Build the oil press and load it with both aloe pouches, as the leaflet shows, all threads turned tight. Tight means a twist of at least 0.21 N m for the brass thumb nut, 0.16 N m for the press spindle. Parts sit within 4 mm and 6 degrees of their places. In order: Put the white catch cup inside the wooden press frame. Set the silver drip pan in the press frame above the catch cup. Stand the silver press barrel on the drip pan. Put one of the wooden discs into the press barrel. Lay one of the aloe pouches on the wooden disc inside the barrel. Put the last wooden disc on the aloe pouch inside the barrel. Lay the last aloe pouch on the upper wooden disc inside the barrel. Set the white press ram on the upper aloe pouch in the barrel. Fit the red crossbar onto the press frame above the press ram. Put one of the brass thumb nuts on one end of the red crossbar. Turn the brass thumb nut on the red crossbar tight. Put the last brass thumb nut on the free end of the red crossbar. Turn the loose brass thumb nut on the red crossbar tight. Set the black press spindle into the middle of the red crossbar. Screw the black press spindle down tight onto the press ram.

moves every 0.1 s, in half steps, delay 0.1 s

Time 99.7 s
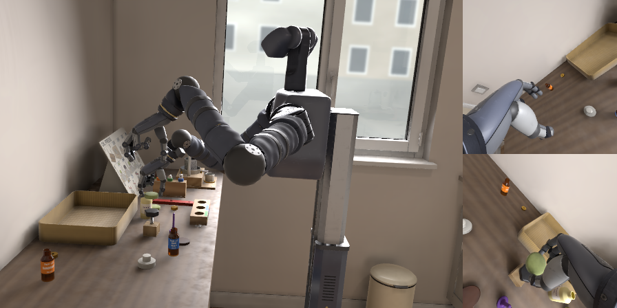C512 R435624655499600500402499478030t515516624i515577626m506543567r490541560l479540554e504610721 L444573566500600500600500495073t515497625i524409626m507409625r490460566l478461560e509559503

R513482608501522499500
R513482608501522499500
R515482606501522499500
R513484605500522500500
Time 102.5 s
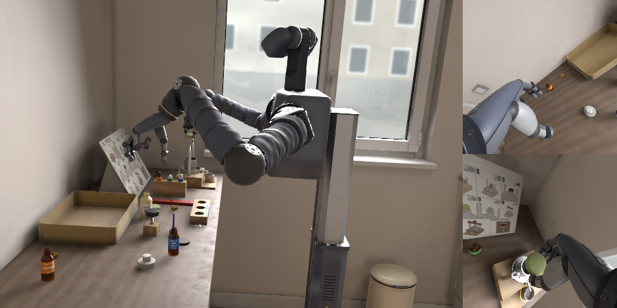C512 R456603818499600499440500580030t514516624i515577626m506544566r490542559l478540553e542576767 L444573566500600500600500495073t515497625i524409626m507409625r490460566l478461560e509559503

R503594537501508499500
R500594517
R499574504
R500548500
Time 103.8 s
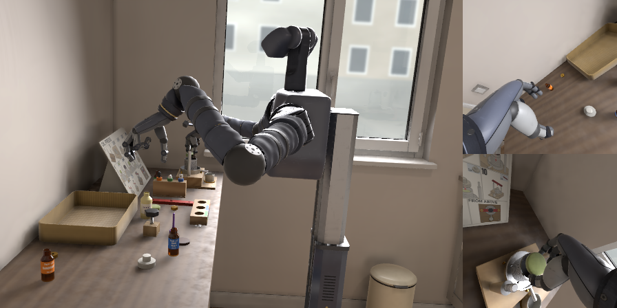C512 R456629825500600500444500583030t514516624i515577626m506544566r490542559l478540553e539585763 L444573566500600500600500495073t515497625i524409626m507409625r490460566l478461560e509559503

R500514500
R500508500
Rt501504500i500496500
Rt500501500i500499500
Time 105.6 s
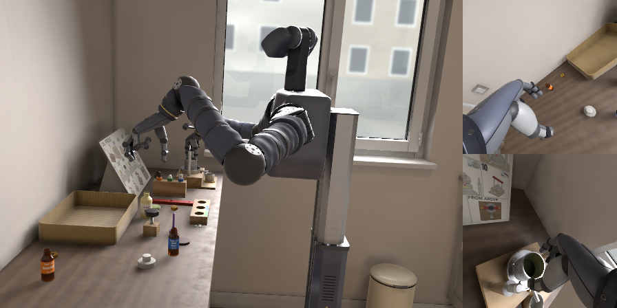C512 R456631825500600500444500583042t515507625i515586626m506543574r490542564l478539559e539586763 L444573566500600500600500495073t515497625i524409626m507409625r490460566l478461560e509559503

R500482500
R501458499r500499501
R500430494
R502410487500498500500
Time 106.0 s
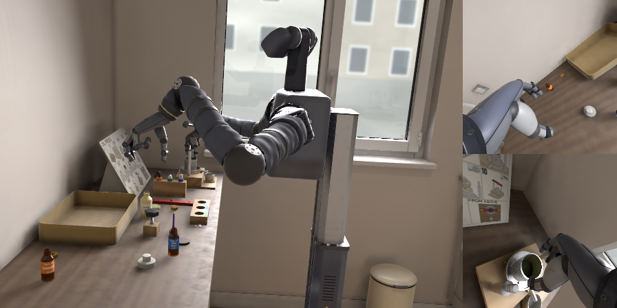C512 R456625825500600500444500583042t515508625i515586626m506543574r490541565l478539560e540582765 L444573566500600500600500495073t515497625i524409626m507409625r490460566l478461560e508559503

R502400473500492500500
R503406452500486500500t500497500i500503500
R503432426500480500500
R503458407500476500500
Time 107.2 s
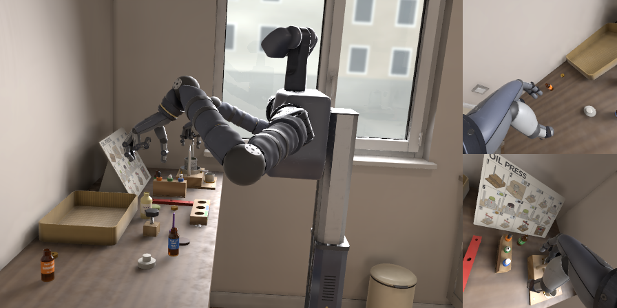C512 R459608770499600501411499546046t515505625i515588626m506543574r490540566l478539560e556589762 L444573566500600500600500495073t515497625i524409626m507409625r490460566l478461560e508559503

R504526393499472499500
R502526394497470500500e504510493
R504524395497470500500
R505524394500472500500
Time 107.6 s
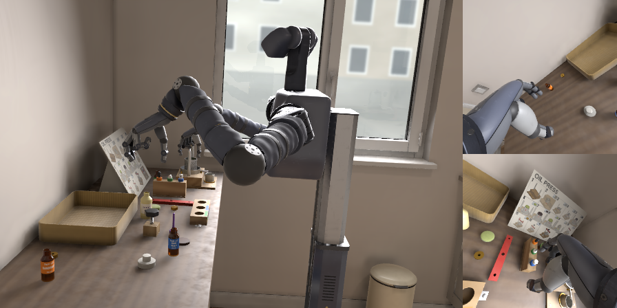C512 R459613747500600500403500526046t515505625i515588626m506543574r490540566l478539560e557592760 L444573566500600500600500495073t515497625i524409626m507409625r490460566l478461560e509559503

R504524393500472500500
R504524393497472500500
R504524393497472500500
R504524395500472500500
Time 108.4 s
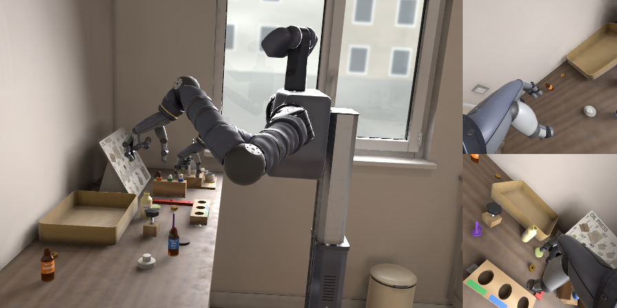C512 R461624700500600500401500483046t515505625i515588626m506543574r490540566l478539560e543604751 L444573566500600500600500495073t515497625i524409626m507409625r490460566l478461560e509559503

R504524395500472500500
R504524395499472501500
R505524394499472501500
R505524394500472500500
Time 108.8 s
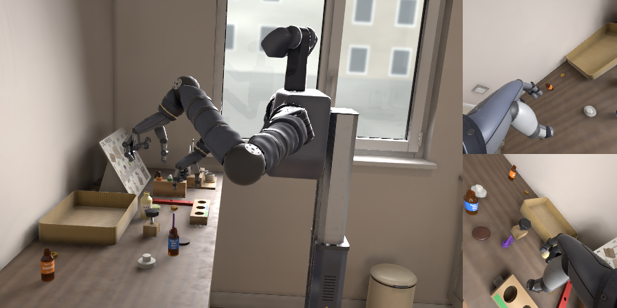C512 R462629676500600500408500462046t515505625i515588626m506543574r490540566l478539560e533613740 L444573566500600500600500495073t515497625i524409626m507409625r490460566l478461560e509559503

R505524394500472500500
R504524393499472499500
R504524393499472499500
R504526398499472501500
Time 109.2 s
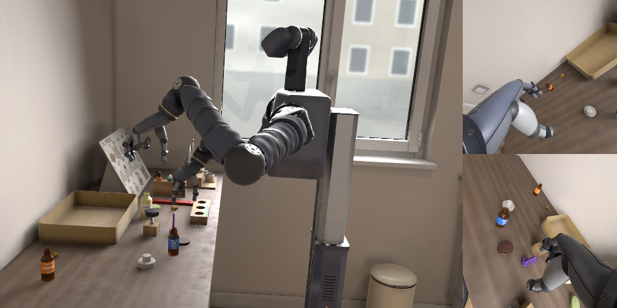C512 R463635653500600500418500443046t515505625i515588626m506543574r490540566l478539560e524619725 L444573566500600500600500495073t515497625i524409626m507409625r490460566l478461560e509559503

R503540415499478501500
R505554439500484500500
R502552470
R501542493497498500500
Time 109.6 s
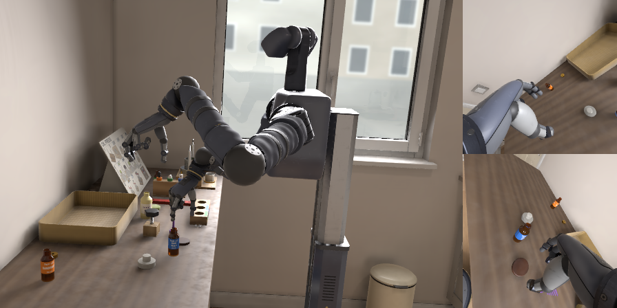C512 R464644636500600501428501431046t515505625i515588626m506543574r490540566l478539560e522622717 L444573566500600500600500495073t515497625i524409626m507409625r490460566l478461560e509559503

R501524501
hold
hold
hold
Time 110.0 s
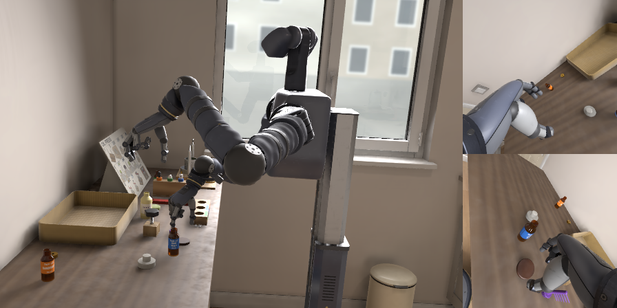C512 R464648636500600499428500431046t515505625i515588626m506543574r490540566l478539560e523622717 L444573566500600500600500495073t515497625i524409626m507409625r490460566l478461560e509559503

R500512500
R500526500
R503536500501498501500
R503540500
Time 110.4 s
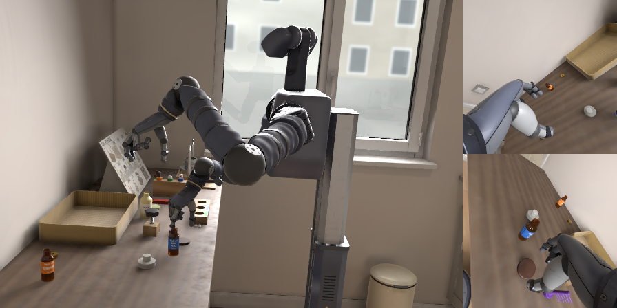C512 R464652636500600500428500431046t515505625i515588626m506543574r490540566l478539560e525623718 L444573566500600500600500495073t515497625i524409626m507409625r490460566l478461560e509559503

R500540500
R500536500t500503500i500498500
R500532500t500511500i500490500
R501526501
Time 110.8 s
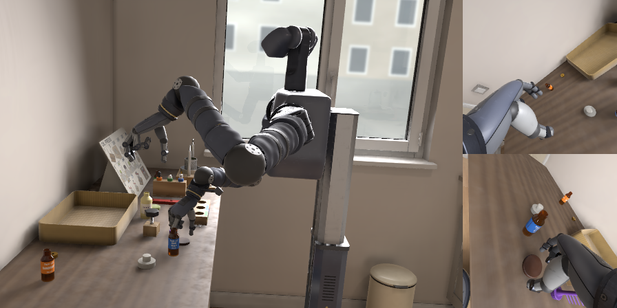C512 R464661636500600500428500430043t515507625i515587626m506543574r490540566l478539560e527624718 L444573566500600500600500495073t515497625i524409626m507409625r490460566l478461560e509559503

Rt500509500i500491500
R500504500t501503499i501498499l501500499
Rt501505499i501495499m500500497r500500497l501500497
hold
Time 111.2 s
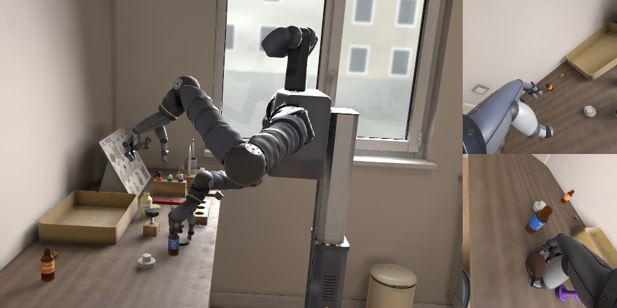C512 R464663636499600500428500430033t515514624i515580625m506543573r490540565l479539558e528624717 L444573566500600500600500495073t515497625i524409626m507409625r490460566l478461560e509559503

Rt501508500i501493500m500500497r500500497l501500497
Rm500500497r500500497l500500498
Ri500493500m500500497l500500498
Rt500508499i500492499m500500497r500500497l500500498
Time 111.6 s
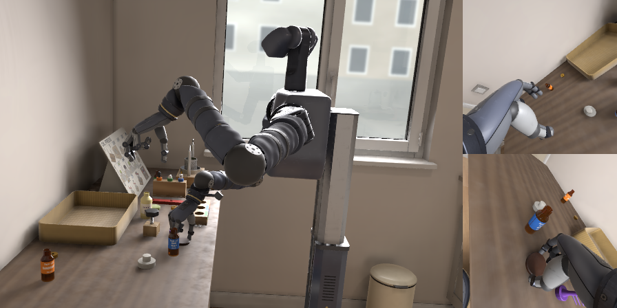C512 R464663636499600500428500430032t515515624i515579626m506544569r490540561l479539555e528624717 L444573566500600500600500495073t515497625i524409626m507409625r490460566l478461560e509559503

hold
R500500500m500500497r500501498l500501498
R500484500
R500460503
R500430506500502500500m500501499r500501499l500501499
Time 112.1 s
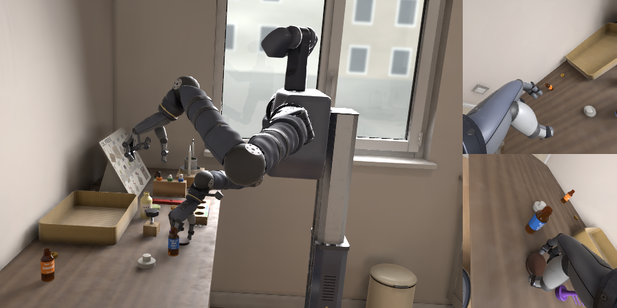C512 R464661636500600500428500430031t515515624i515579625m506544565r490541558l478540553e527623718 L444573566500600500600500495073t515497625i524409626m507409625r490460566l478461560e509559503

R500408511500504500500
R498400524500506500500
R498402541501510499500
R497412559501516499500
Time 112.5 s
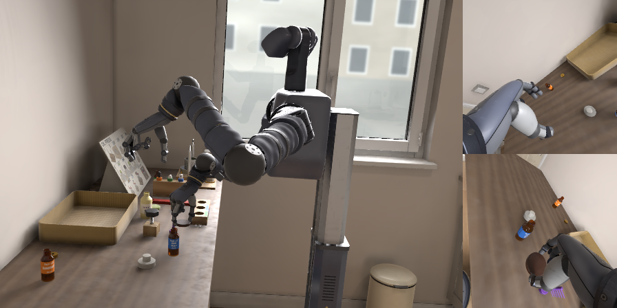C512 R464641640499600500426499433032t515515624i515579625m506545564r490542558l478541552e522620720 L444573566500600500600500495073t515497625i524409626m507409625r490460566l478461560e509559503

R497426576500520500500
R497446593500524500500
R496462602501528499500
R495472606501528499500
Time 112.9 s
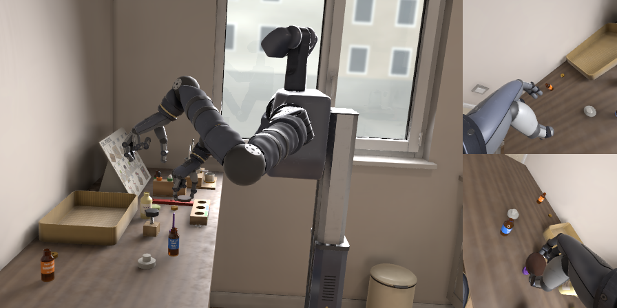C512 R463626658499600500416499446032t515515624i515579625m506545564r490542558l478541552e524616731 L444573566500600500600500495073t515497625i524409626m507409625r490460566l478461560e509559503

R496478607500528500500
R496482607500528500500
R495482606500528500500
R496482607501530499500
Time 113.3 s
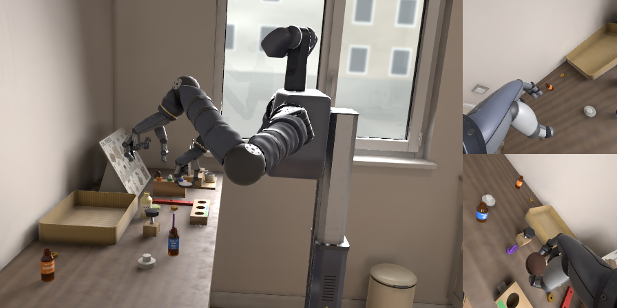C512 R462621681499600500406499466032t515515624i515579625m506545564r490542558l478541552e534609745 L444573566500600500600500495073t515497625i524409626m507409625r490460566l478461560e509559503

R496480607501530499500e548466546
R494480607500528500500e548466540
R494482607500528500500e546466536
R496482607501530499500
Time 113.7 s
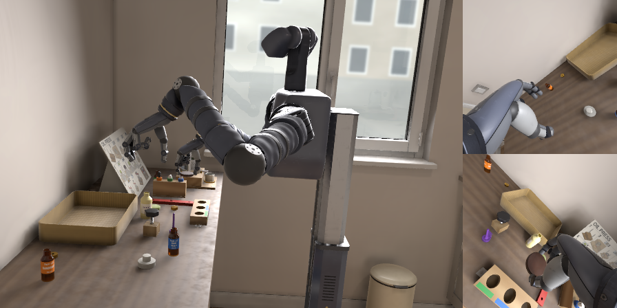C512 R461617705500600500401500487032t515515624i515579625m506545564r490542558l478541552e545601754 L444573566500600500600500495073t515497625i524409626m507409625r490460566l478461560e509559503

R496480607503530500500
R496482607501528501500
R496482607500528500500
R496480607501528499500
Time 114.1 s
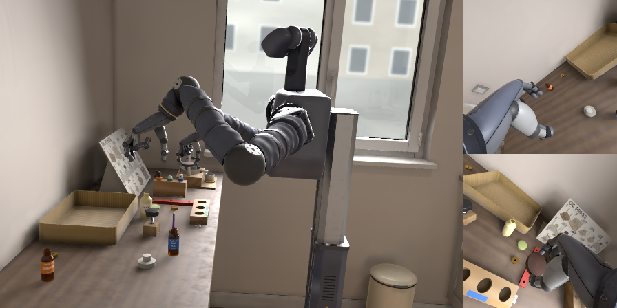C512 R460613729500600500400500509032t515515624i515579625m506545564r490542558l478541552e553595759 L444573566500600500600500495073t515497625i524409626m507409625r490460566l478461560e509559503

R495480606501528499500
R494482607501530501500
R495482609501530501500
R496482607501528499500
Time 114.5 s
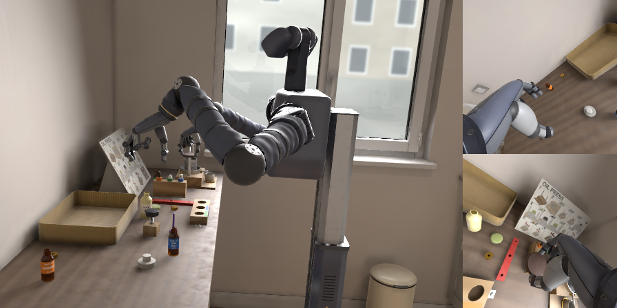C512 R459609752500600500405500531032t515515624i515579625m506545564r490542558l478541552e555592760 L444573566500600500600500495073t515497625i524409626m507409625r490460566l478461560e509559503

R496480607501528499500
R496480607503530500500
R495480606501530501500
R495480606500528500500
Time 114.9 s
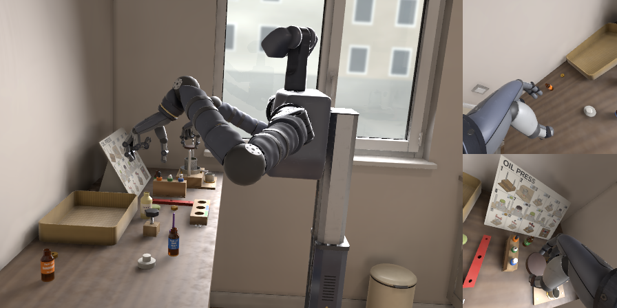C512 R458605776500600500414500551032t515515624i515579625m506545564r490542558l478541552e552588763 L444573566500600500600500495073t515497625i524409626m507409625r490460566l478461560e509559503

R495480606501528499500
R496482607503530500500
R496486607501530501500
R495500606501528501500
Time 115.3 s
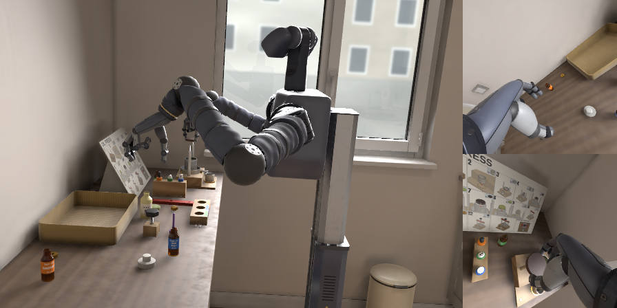C512 R457601800500600500427500569032t515515624i515579625m506545564r490542558l478541552e547580766 L444573566500600500600500495073t515497625i524409626m507409625r490460566l478461560e509559503

R494520602503526500500
R497552585503522500500
R497580565501518501500
R497596537500512500500
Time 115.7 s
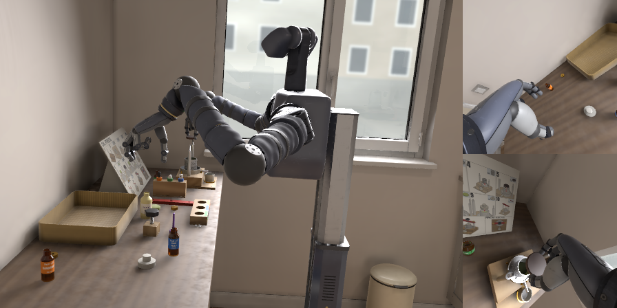C512 R457608820500600500441500581032t515515624i515579625m506545564r490542558l478541552e540579766 L444573566500600500600500495073t515497625i524409626m507409625r490460566l478461560e509559503

R497594517
R499574504
R499548499503500500500
R500524497
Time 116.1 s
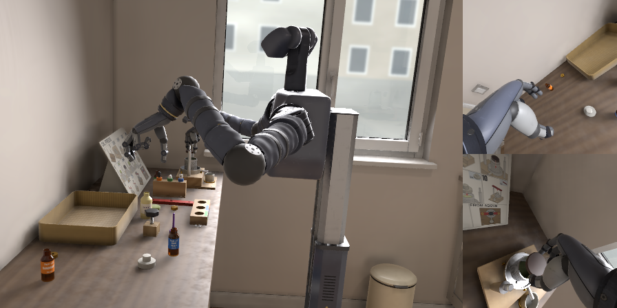C512 R456625824500600499444501583032t515515624i515579625m506545564r490542558l478541552e539585763 L444573566500600500600500495073t515497625i524409626m507409625r490460566l478461560e509559503

hold
hold
hold
R500506500
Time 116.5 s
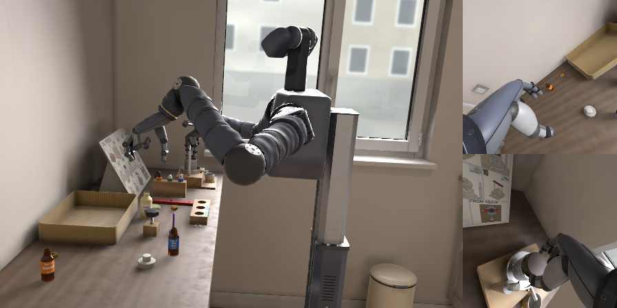C512 R456627824500600500444500583032t515515624i515579625m506545564r490542558l478541552e539586763 L444573566500600500600500495073t515497625i524409626m507409625r490460566l478461560e509559503

R500514500
R500516500499500501500
R500514500
R501508501
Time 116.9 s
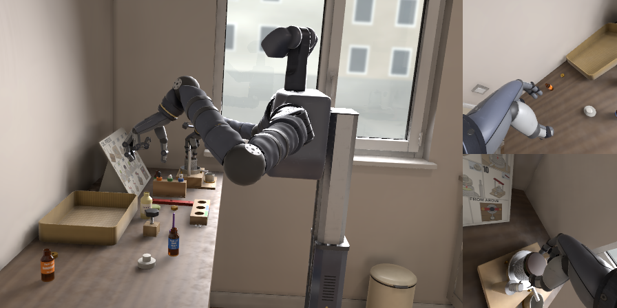C512 R456630824500600500444500583032t515515624i515579625m506545564r490542558l478541552e539587762 L444573566500600500600500495073t515497625i524409626m507409625r490460566l478461560e509559503

Rt500506500i501494500r500501500
Rt500502500i500498500r500501500
Rt500499500i500501500r500499500
Rt500498500i500502500r500499500
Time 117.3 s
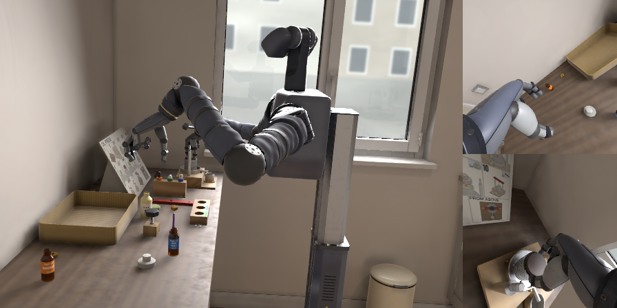C512 R456631824500600500444500583033t515514624i515580625m506545564r490542558l478541552e539587762 L444573566500600500600500495073t515497625i524409626m507409625r490460566l478461560e509559503

Rt500497500i500503500
Rt500496500i500504500
Rt500494500i500506500m500499504r500500503l500500502
Ri500504500m500499507r500500504l500500503
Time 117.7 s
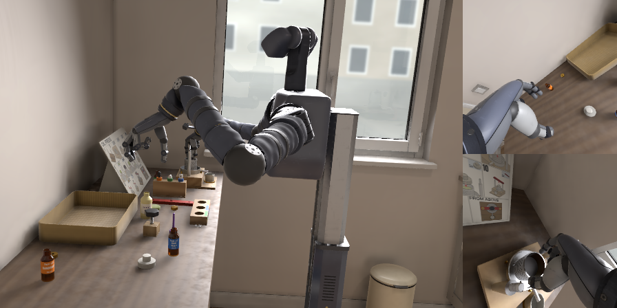C512 R456631824500600500444500583040t514509624i515585625m506544565r490541558l478541552e539587762 L444573566500600500600500495073t515497625i524409626m507409625r490460566l478461560e509559503

Rm500499507r500499503l500499503
Rm500500505r500500502l501497504
Rm500500503r500500502
Rl501499503
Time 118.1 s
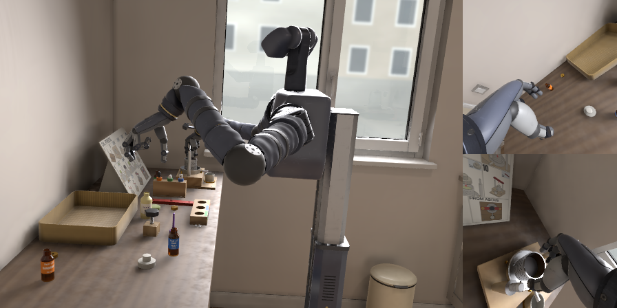C512 R456631824500600500444500583044t515506624i515587625m506543573r490541563l479538557e539587762 L444573566500600500600500495073t515497625i524409626m507409625r490460566l478461560e509559503

Rr500500502
Rr500500502
Rl500500501
R500496500r500500502
R500482500
R499462499r500499501
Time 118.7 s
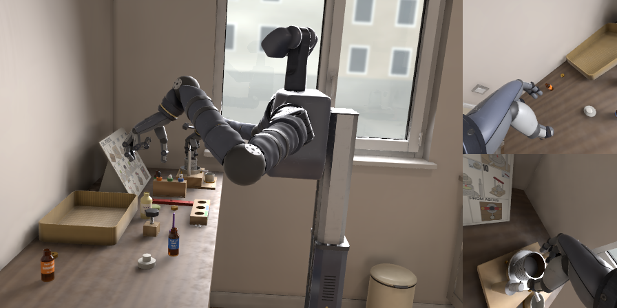C512 R456630824500600500444500583044t515506624i515587625m506543574r491541565l479539559e539587762 L444573566500600500600500495073t515497625i524409626m507409625r490460566l478461560e509559503

R499434496
R497414489
R493406473e506464517
R488414453500500500500
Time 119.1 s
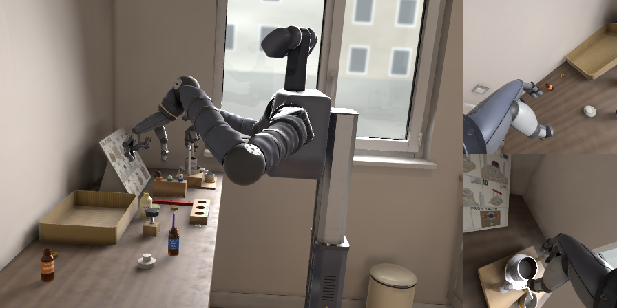C512 R456615823500600500444500583044t515506624i515587625m506543574r491540566l479539559e540581765 L444573566500600500600500495073t515497625i524409626m507409625r490460566l478461560e508559503

R482440431
R475470412
R471500402
R471520402
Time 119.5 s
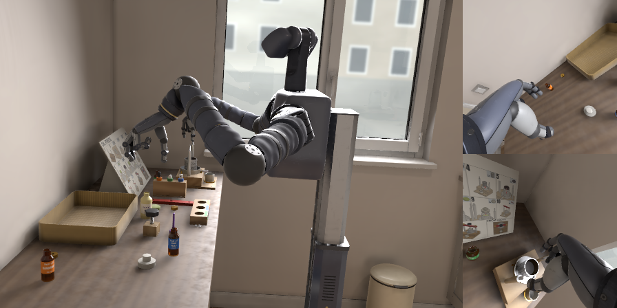C512 R451604806499600500444499583044t515506624i515587625m506543574r491540566l479539559e539581765 L444573566500600500600500495073t515497625i524409626m507409625r490460566l478461560e508559504

R472532404
R474538405
R474538405
R474538405
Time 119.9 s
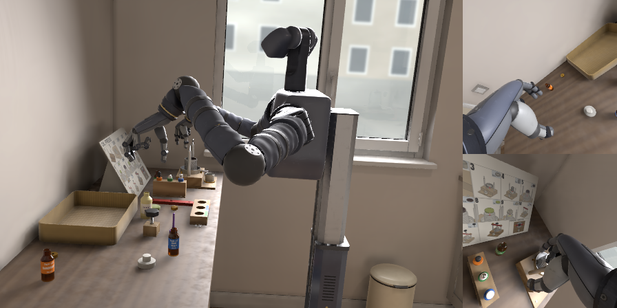C512 R445611785500600500444499583044t515506624i515587625m506543574r491540566l479539559e536589761 L444573566500600500600500495073t515497625i524409626m507409625r490460566l478461560e508559504

R474538405
R472538406
R472538406
R474538405e465532464
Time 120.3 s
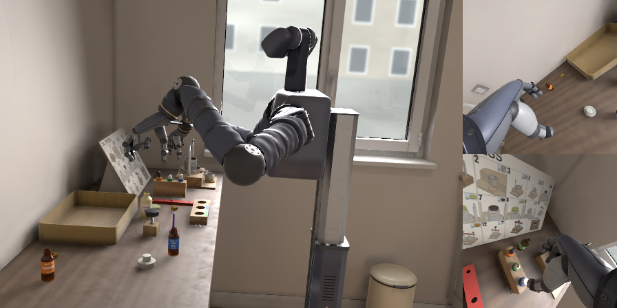C512 R439619764500600500444500583044t515506624i515587625m506543574r491540566l479539559e529597754 L444573566500600500600500495073t515497625i524409626m507409625r490460566l478461560e508559504

R474538405e465530462
R474538405
R474540405
R474538405
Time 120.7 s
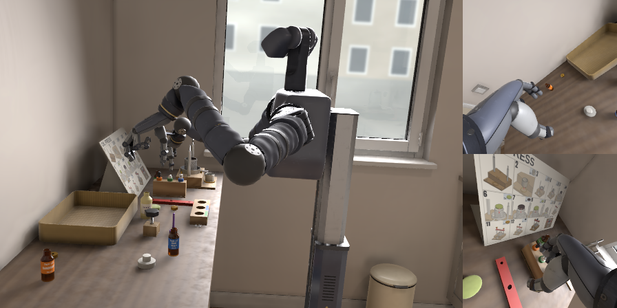C512 R434628743499600500444500583044t515506624i515587625m506543574r491540566l479539559e521604744 L444573566500600500600500495073t515497625i524409626m507409625r490460566l478461560e508559503

R474538405
R474540411
R479552428
R486562449
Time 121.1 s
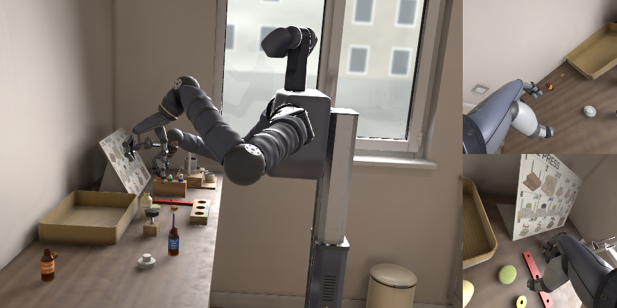C512 R428637723500600500444500583044t515506624i515587625m506543574r491540566l479539559e514611732 L444573566500600500600500495073t515497625i524409626m507409625r490460566l478461560e508559503

R495558475e502512482
R500542494
R501520501
R501506501
